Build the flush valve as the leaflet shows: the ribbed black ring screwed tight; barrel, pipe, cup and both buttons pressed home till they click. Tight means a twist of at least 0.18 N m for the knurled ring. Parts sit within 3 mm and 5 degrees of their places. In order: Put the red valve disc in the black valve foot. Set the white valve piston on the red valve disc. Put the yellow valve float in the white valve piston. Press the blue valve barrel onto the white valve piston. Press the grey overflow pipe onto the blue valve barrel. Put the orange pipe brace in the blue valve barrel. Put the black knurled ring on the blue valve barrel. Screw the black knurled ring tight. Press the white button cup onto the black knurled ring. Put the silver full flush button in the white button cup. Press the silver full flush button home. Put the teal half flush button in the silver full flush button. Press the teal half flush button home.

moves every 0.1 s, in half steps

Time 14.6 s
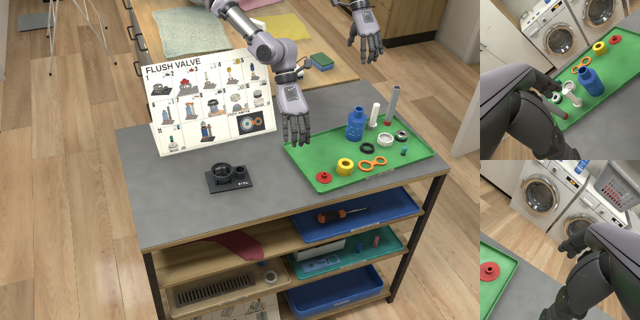C544 R541717508500600500533500405096t515488623i526605624m505606625r484606622l460602603e471628569 L601711604500600500467500595096t515512623i526395624m505394625r484394622l460398603e573636702

hold
R497498495500502500500
R484494479500506500500
R460486451499514503500e482512492
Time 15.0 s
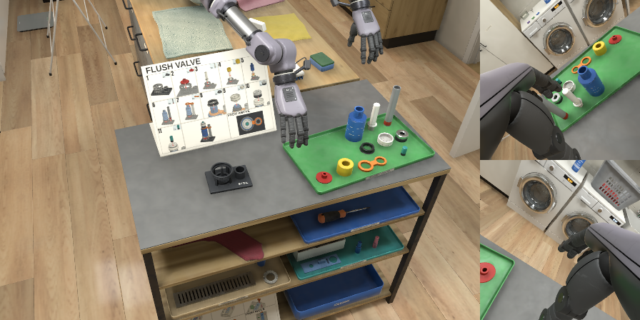C544 R538717505500600500529500404096t515488623i526605624m505606625r484606622l460602603e470628568 L601711604500600500467500595096t515512623i526395624m505394625r484394622l460398603e573636702

R435474422499524503500e470524491
R410464405501532502500e458528486
R393452399500536500500e452528483
R379444402498538501500e446530484
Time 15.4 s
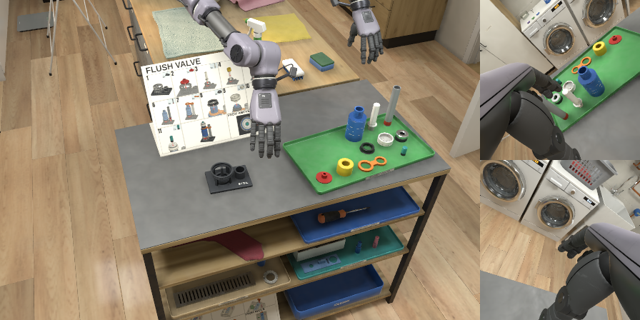C544 R518708484499600500505500400096t515488623i526605624m505606625r484606622l460602603e462633565 L601710604500600500468500595096t515512623i526395624m505394625r484394622l460398603e573636702

R378442418500534500500
R389442433500530500500
R402444449500524500500
R426454468499518498500
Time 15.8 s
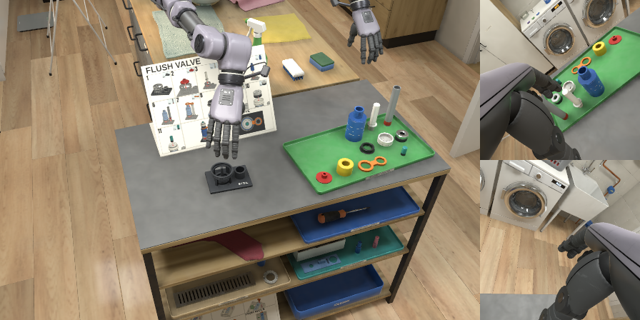C544 R495695471500600500485500401096t515488623i526605624m505606625r484606622l460602603e450639562 L601711604500600500468500595096t515512623i526395624m505394625r484394622l460398603e573636702

R452470483500512500500
R477486492
hold
R500500500
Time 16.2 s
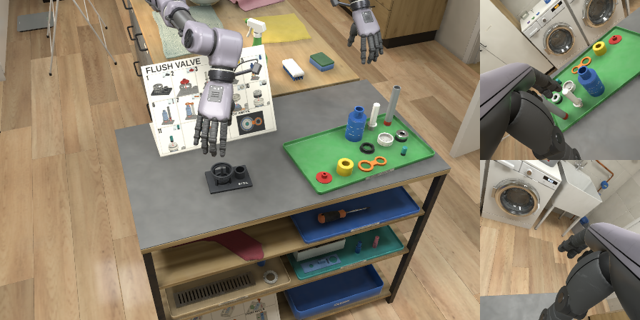C544 R490693470500600500481500402096t515488623i526605624m505606625r484606622l460602603e447640562 L601711604500600500467500595096t515512623i526395624m505394625r484394622l460398603e573636702

hold
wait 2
Lr501511501l500502501
Lr504542494l505524507
Lr505563467l511553495
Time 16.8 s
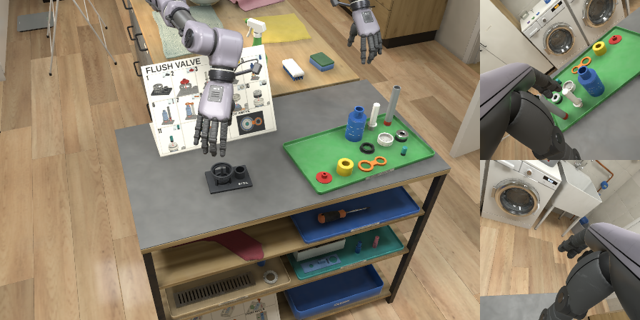C544 R490692470500600500481500402096t515488623i526605624m505606625r484606622l460602603e447640562 L601711604500600500467500595096t515512623i526395624m505394625r486422620l463412609e573636702

Lr504551447l512561467
Lr501523457l507539453
Lr500504478l502511465
Lr500501493l499498485
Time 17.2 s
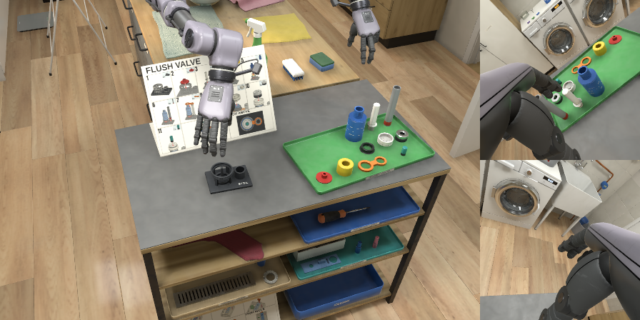C544 R490692470500600500481500402096t515488623i526605624m505606625r484606622l460602603e447640562 L601711604500600500467500595096t515512623i526395624m505394625r489460571l473463564e573636702

Lr500500495l500499494
B502498495
B507494482
Lr500500499 B514489465
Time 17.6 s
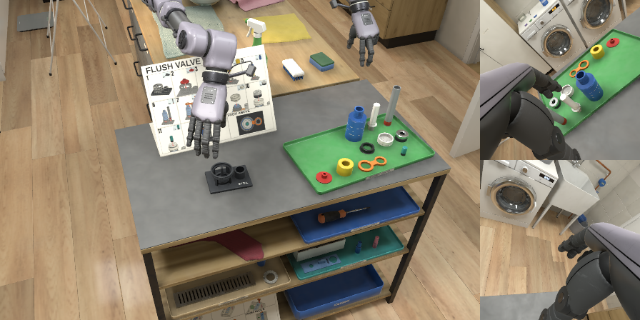C544 R483693467500600500477500403096t515488623i526605624m505606625r484606622l460602603e445640561 L599711598500600500471500596096t515512623i526395624m505394625r489460567l473462560e574636698

B521484449
B525480440
B526478435
B526478435
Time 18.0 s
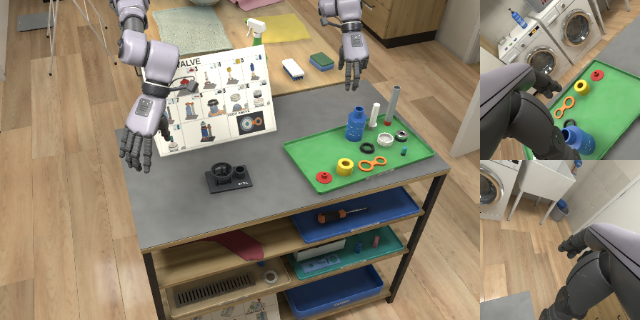C544 R444692453500600500460500408096t515488623i526605624m505606625r484606622l460602603e425640554 L582711561500600500489500599096t515512623i526395624m505394625r489460566l473462560e576636667

B523481442
B519485453
B513490467
R502502504500500500500 B506495484
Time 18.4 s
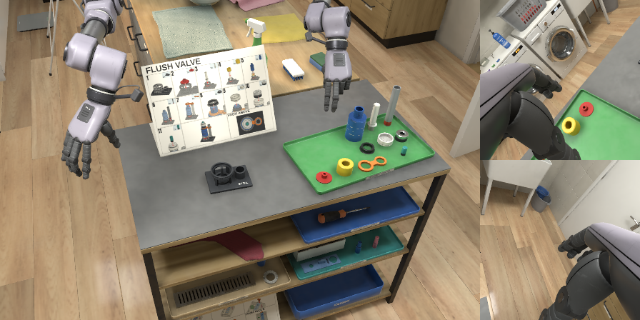C544 R416692449500600500449500414096t515488623i526605624m505606625r484606622l460602603e408640551 L566711538500600500502500600096t515512623i526395624m505394625r489460566l473462560e574636641

hold
hold
hold
hold
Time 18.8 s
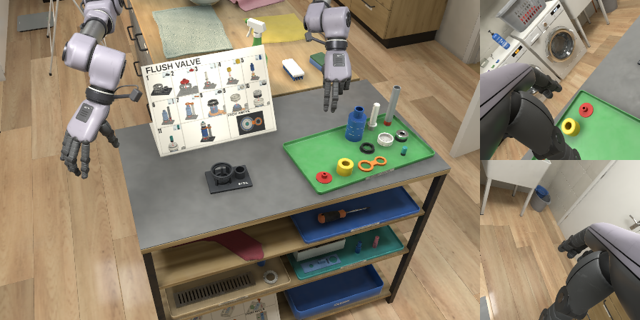C544 R417692450500600500449500414096t515488623i526605624m505606625r484606622l460602603e407640551 L566711538500600500502500600096t515512623i526395624m505394625r489460566l473462560e574636640

hold
L499520482t500499500i500501500m500501500
L501544463t500496501i500504501m500504500
L498572442t500493501i499507501m500508500
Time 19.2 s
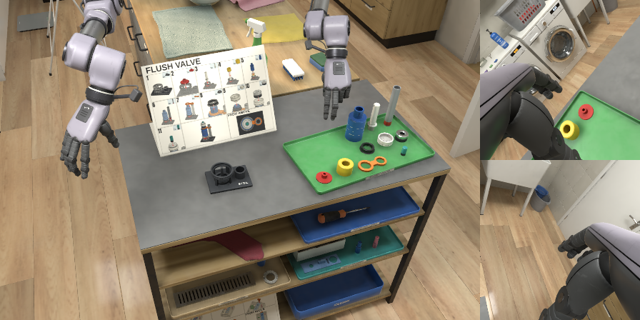C544 R416692450500600500449500414096t515488623i526605624m505606625r484606622l460602603e408640551 L567717533500600500502500600096t515510624i526397625m505396625r489460566l473462560e568644637

L500590429t500490501i499509501m500510500
L499598423t500489501i499510500m500511500
L501604422t500489500i499510500m500511500
L502602428t500489500i499510500m500511500
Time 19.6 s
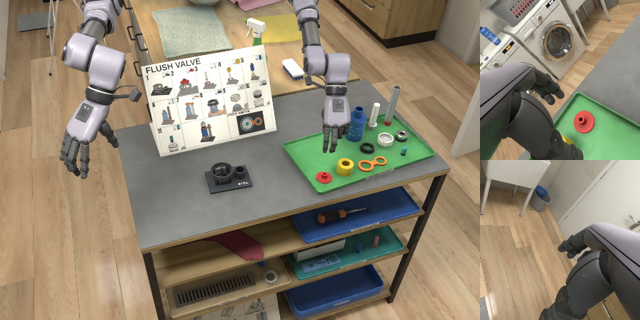C544 R417692449500600500449500414096t515488623i526605624m505606625r484606622l460602603e407640551 L566739517499600500502500600071t515496625i524410626m505410625r489460566l473462560e549661616

L504598436t500489500i499510500m500511500
L504572457t500489500i499511500m500511500
L505542479t500489500i499510500m500511500
L504518495t500490500i499511500m500511500
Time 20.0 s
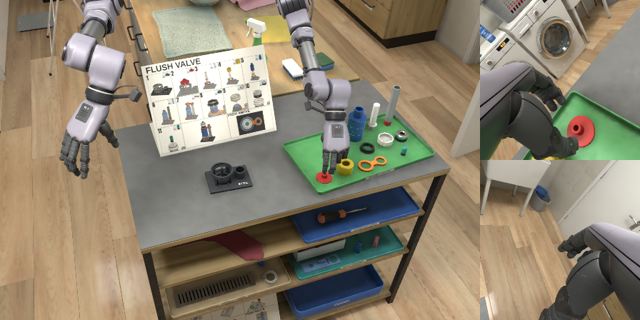C544 R417692449500600500449500414096t515488623i526605624m505606625r484606622l460602603e407640551 L567753509499600500502500600045t515483625i523423626m505424625r489460566l473462560e541662596

L502506499t500492500i499505500m500505500
L502500499499500498500t500497500i500505500m500504500
Lt500501500i500502500m500501500
L501500502t500496499i500505499m500504499r500500499l500500499
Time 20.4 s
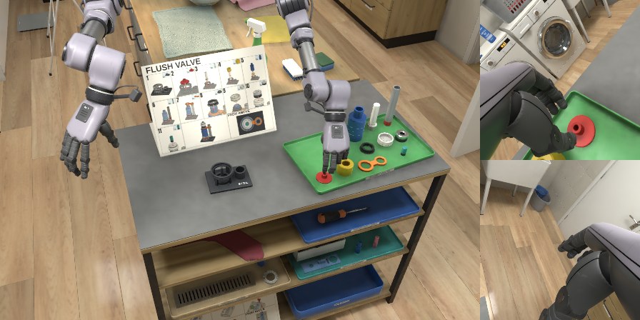C544 R417692450500600500449500414096t515488623i526605624m505606625r484606622l460602603e407640551 L567753509500600500502500600035t515479625i523429626m505429625r489460566l473462560e540662596

Lt500499500i500501500m500501500r500500501
L501500502t500496499i500502499m500502499r500500499
L503500501t499500500i500498500m500499500r500500501
Lt499500500l500500501
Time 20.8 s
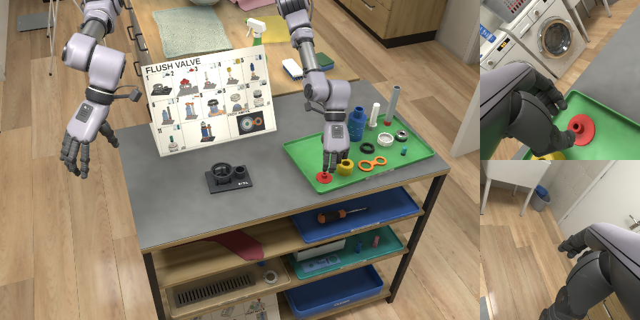C544 R417692449500600500449500414096t515488623i526605624m505606625r484606622l460602603e407640551 L567753509500600500502500600030t515476624i522431625m505430625r489460566l473462559e540662596

Lt500501501m500499501
Lt500501500
hold
L500514500t500497500i500503500m500503500
L500542500t501494499i500502500m500502499r500500499l500500499
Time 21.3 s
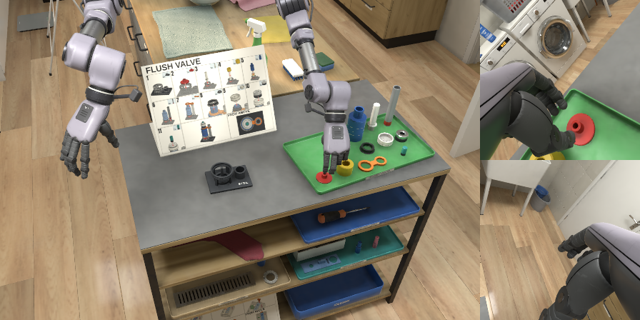C544 R417693450500600500449500414096t515488623i526605624m505606625r484606622l460602603e407640551 L567755509500600500502500600030t515476624i522431625m505431625r489460567l473462560e540662595

L497552499t500499500i500501500m500502500
L498540496
L500522500t500497500i500502500m500502500
L501510502t500500501i500501500m500501500l500500501
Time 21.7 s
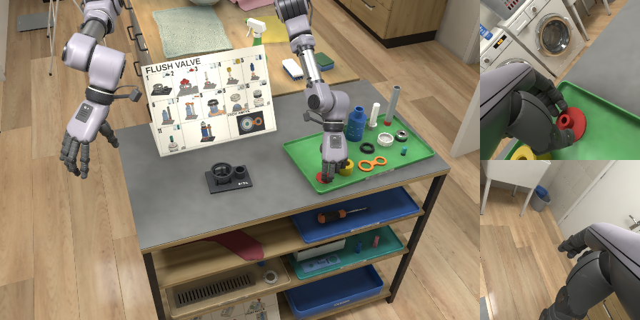C544 R417692449500600500449500414096t515488623i526605624m505606625r484606622l460602603e407640551 L567763509500600500502500600025t515473624i522432625m505433625r489460566l473462559e538659584

Lt500497500i500504500m500504500
Lt500496500i500504500m500505500
Lt500495500i500504500m500505500
Lt500496500i500505500m500505500
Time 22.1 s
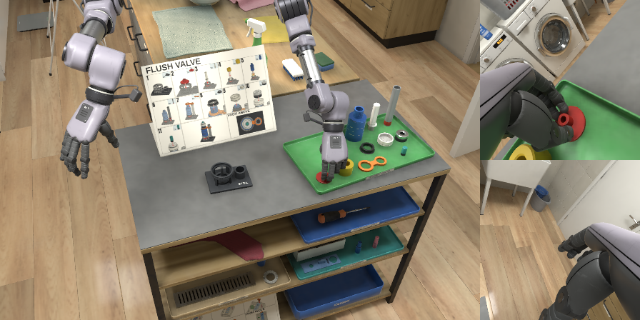C544 R417692449500600500449500414096t515488623i526605624m505606625r484606622l460602603e407640551 L567763509500600500502500600017t515469624i522436625m505438625r489460566l473462560e538659583

Lt500500499i500501500m500501500
Lt501493498i500504499m500504499r500500499l500500499
Lt501486496i499507498m500506497r500500497l500500497
L500494500t501483495i499508497m500508496
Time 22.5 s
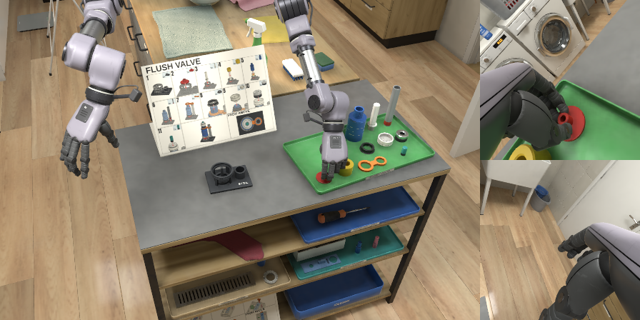C544 R417692449500600500449500414096t515488623i526605624m505606625r484606622l460602603e407640551 L567763509500600500502500600010t515465623i522438625m505441624r489460564l473462558e538659583

L499480498i499509497m500507497r500500497
L486464499500508500500t502487496m500506498r500500497l500500498
L463454499500520500500m500505498l500500498
L433450498501534502500r500500497l500500498
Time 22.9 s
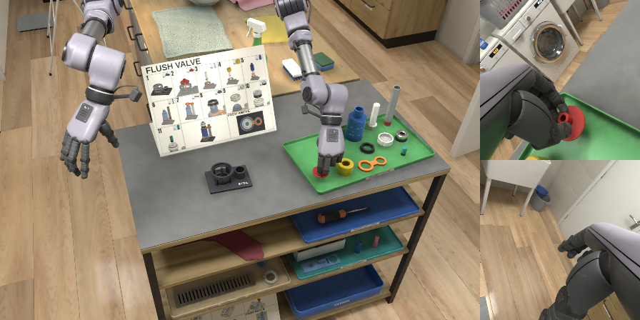C544 R417692450500600500449500414096t515488623i526605624m505606625r484606622l460602603e407640551 L562754509501600500512500599009t515465623i522438625m505443624r489460560l473462556e539662593

L404452495501548502500r500499497l500500498
L385460494501552502500
L376466494502554504500r500499498l500499498
L371474493502552504500
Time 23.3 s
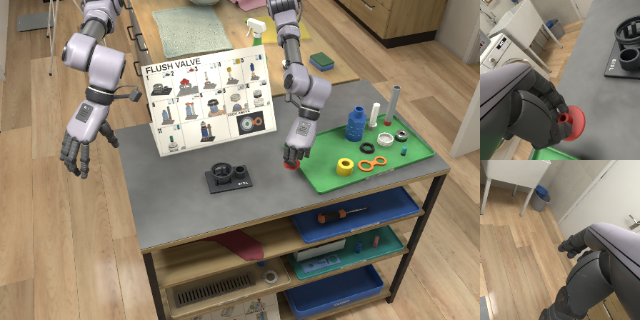C544 R416693450500600500449500414096t515488623i526605624m505606625r484606622l460602603e407640551 L537746508500600501549499587009t515465624i522438625m505443624r488459557l473462553e533665599

L373480492501550502500
L372486494501548502500t502486495r500499499l500499498
L369490494502548504500
L369496494502548504500
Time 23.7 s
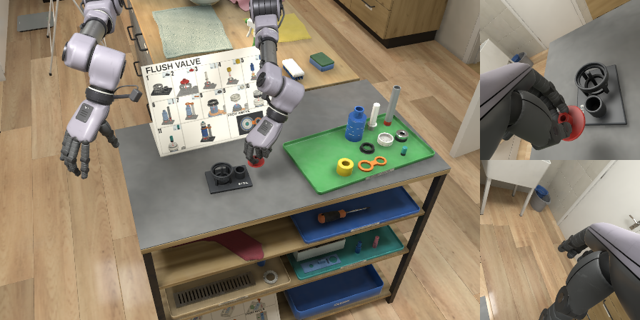C544 R417692450500600500449500414096t515488623i526605624m505606625r484606622l460602603e407640551 L509744506500600502576499565009t515465623i522438625m505443624r488458556l472461551e519667594

L372500494501548502500
L388506495503544501500
L413512495503540501500
L451510497501528502500
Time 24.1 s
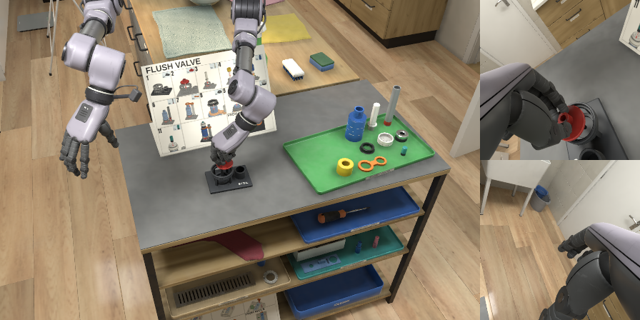C544 R416692449500600500449500414096t515488623i526605624m505606625r484606622l460602603e407640551 L488745505500600503592499538009t515464623i522438625m505443624r488458556l472461551e505664584

L482504501
hold
hold
hold
L502508499506500506500
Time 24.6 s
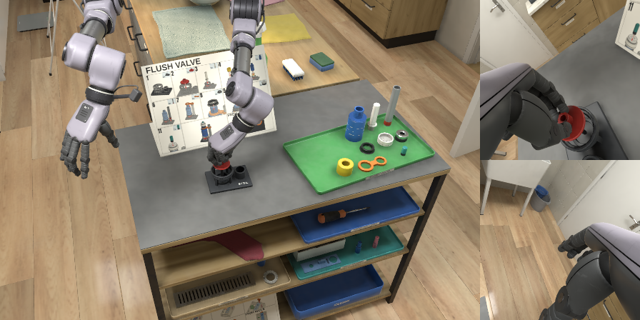C544 R417692449500600500449500414096t515488623i526605624m505606625r484606622l460602603e407640551 L487745506499600503593500536009t515464623i522438625m505443624r488458556l472461551e504664582

L503516496509500513500
L504518495506500511500i499510497m500504499r500499499l500499500
L502522499
L498528501
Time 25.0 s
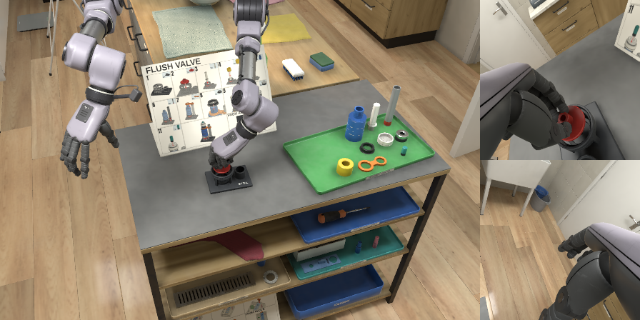C544 R417692449500600500449500414096t515488623i526605624m505606625r484606622l460602603e407640551 L487750505493599507593504536009t515464623i522438625m505442625r488457556l472460551e507661575

L499530498t502488496i499508497m500504498
L502528499t502490497i499507498m500503499
L500518500t502492497i499506498m500502499
L500510500t502492498i499507498m500501500
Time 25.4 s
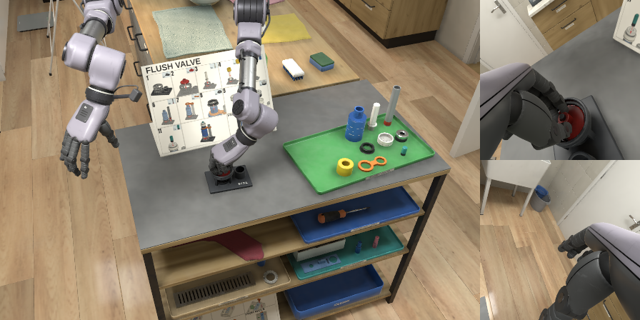C544 R417692449500600500449500414096t515488623i526605624m505606625r484606622l460602603e407640551 L487755505493599507593504536009t515465623i522438625m505442625r488457555l472460551e507657569

Lt501493498
hold
Lt501493498
Lt501495499i500505499m500501500
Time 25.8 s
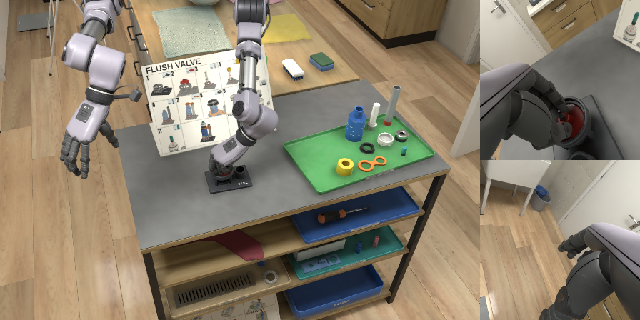C544 R417692449500600500449500414096t515488623i526605624m505606625r484606622l460602603e407640551 L487756505493600507593504536010t515465624i522438625m505442625r488457555l472460551e507657568

Lt500498500i500502500m500501500
Lt500501500i500499500m500499500
hold
Li500499500m500498500
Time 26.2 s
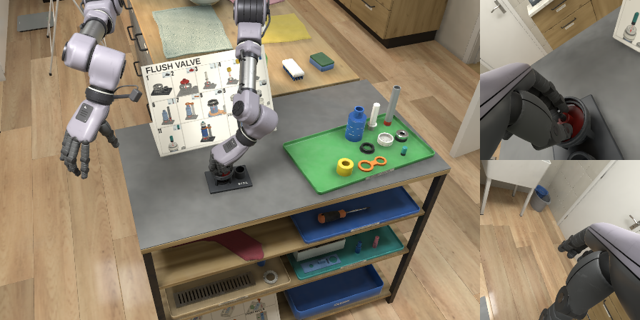C544 R417692449500600500449500414096t515488623i526605624m505606625r484606622l460602603e407640551 L487756505493600507593504536012t515467624i522437625m505442625r488457555l472460551e507657568

Lt500501500i500499500m500498500
Lt500502500i500498500m500497500
Lm500496500
hold
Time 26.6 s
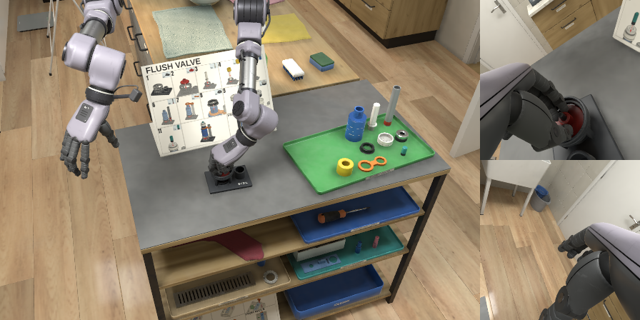C544 R417692449500600500449500414096t515488623i526605624m505606625r484606622l460602603e407640551 L487756505493600507593504536016t515468624i522435626m505440625r488457555l472460551e507657568

hold
L500496500i500499500m500497501
L500478500t500505500i500496500m500490501r500501503l500501502
L500460500t500509500i501492500m500489500r500503506l500501504
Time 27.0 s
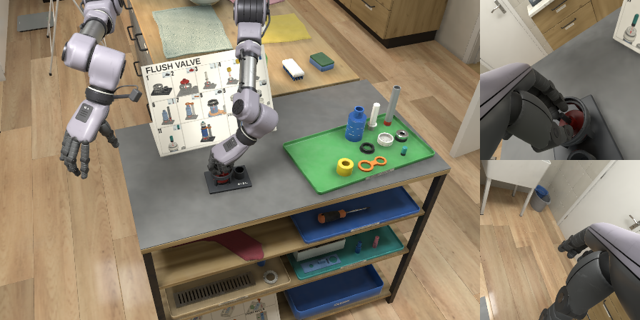C544 R417692449500600500449500414096t515488623i526605624m505606625r484606622l460602603e407640551 L487754505493600507593504536020t515469624i522433626m505435625r488457556l472460551e507658571

L507462505t500509500i501494500m500492500r500502507l500501504
L519470510500498500500i500497500m500497500r500502506l500501505
L554468528500490500500r500501505l500501504
L587462544500480500500l500501504
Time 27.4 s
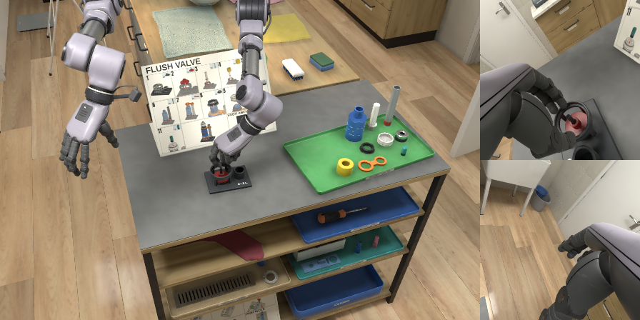C544 R416692449500600500449500414096t515488623i526605624m505606625r484606622l460602603e407640551 L492746508493600506592504539035t515478624i523427626m505427625r489460564l473462557e510664583

L607464554500464500500r500500502l500501502
L609466554500448500500
L612470560499438498500
L612472560499436498500
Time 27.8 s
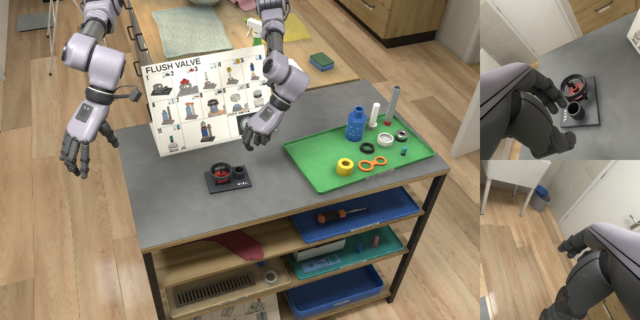C544 R417692450500600500449500414096t515488623i526605624m505606625r484606622l460602603e407640551 L515738520493600504573503568036t515478624i523428626m505427625r489460566l473462559e527668608

L614474559499434498500
L616478558499430498500
L613482557499432498500
L613484557498432496500
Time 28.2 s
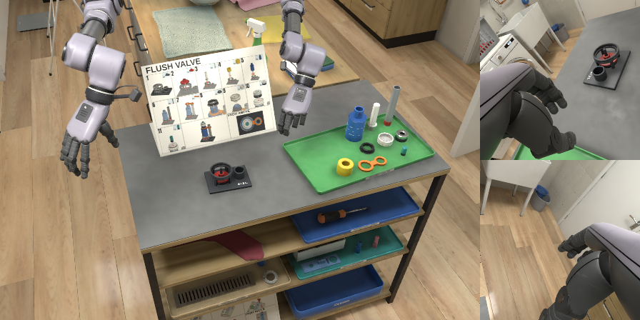C544 R416692450500600500449500414096t515488623i526605624m505606625r484606622l460602603e407640551 L540733532493600500532502595036t515478624i523428626m505427625r489460566l473462559e543661631

L615486556500430496500
L616488558500428496500
L616490558500428496500
L613492557500430496500
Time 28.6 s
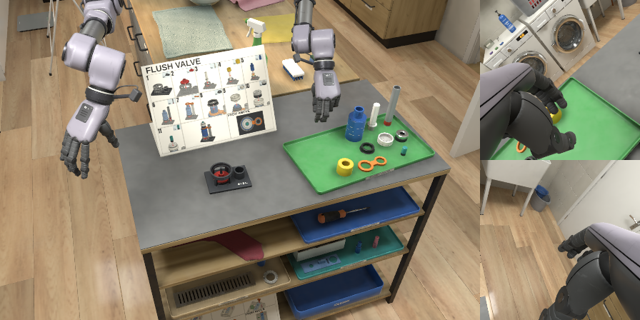C544 R417692450500600500449500414096t515488623i526605624m505606625r484606622l460602603e407640551 L564730544496600498480501598036t515478624i523428626m505427625r489460566l473462559e554651644

L616494558501430497500
L616498558503428496500
L617500557503426496500
L617504557503426496500
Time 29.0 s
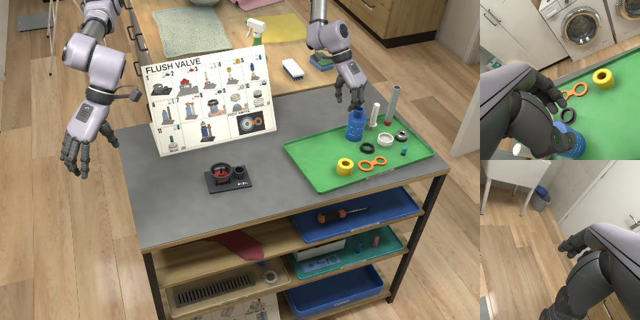C544 R417692449500600500449500414096t515488623i526605624m505606625r484606622l460602603e407640551 L588729557498600498433500575036t515478624i523428626m505427625r489460566l473462559e564642648

L619506556503426496500
L615510556504426498500
L593514545504442498500
L568516533503462496500
